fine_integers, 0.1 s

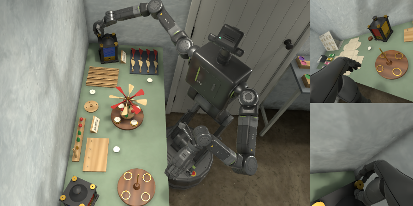R 168 -854 179, 0 0 -100, 17 -99 0, 23, tips 14 29 124, 25 67 126, 6 66 124, -10 40 62, -22 39 56. L 483 203 287, 0 0 -100, -100 0 0, 96, tips 15 12 123, 21 -106 124, 4 -106 125, -13 -107 122, -28 -104 102. Base. Camera 995 431 1521, -45 -37 -81, -74 67 10
16813,-85420,17938,-31288,-2691,56,2296,1443,2864,12422,2528,6687,12552,584,6634,12409,-986,3982,6159,-2153,3941,5620,48296,20325,28687,22212,-22211,-3,9600,1509,1200,12308,2108,-10566,12423,401,-10620,12530,-1251,-10690,12154,-2812,-10438,10221,0,0,0

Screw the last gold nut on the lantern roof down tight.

16701,-85502,17925,-30483,-7449,-15,2484,1446,2779,12374,2533,6722,12552,582,6649,12404,-989,3983,6204,-2106,3962,5592,48315,20305,28677,22217,-22211,-13,9600,1509,1200,12308,2108,-10566,12423,401,-10620,12530,-1251,-10690,12154,-2812,-10438,10221,0,0,0
